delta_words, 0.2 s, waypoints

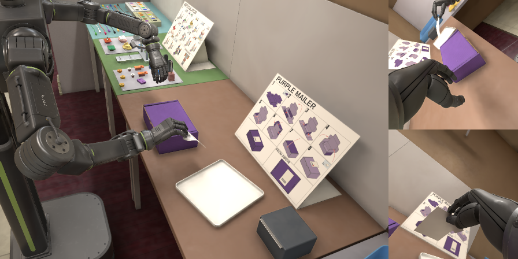R -1 637 855, 75 50 44, 47 -87 18, 0, tips 13 35 104, 21 42 104, 3 45 105, -10 41 102, -23 41 92. L -128 666 1268, 2 100 3, -48 -2 88, 37, tips 13 -14 104, 18 -64 105, 4 -64 105, -10 -64 102, -23 -66 92. Base. Camera 807, 4 59 80, 100 -6 0

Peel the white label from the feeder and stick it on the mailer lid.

R left 39 up 4 away 109 ccw 1 open 1t502514494i496490495m501495498r500500499l500500500 L right 31 near 38 tipaway 0 close 1t500500500i500499500m500500500r500500500l500500500 B500500500
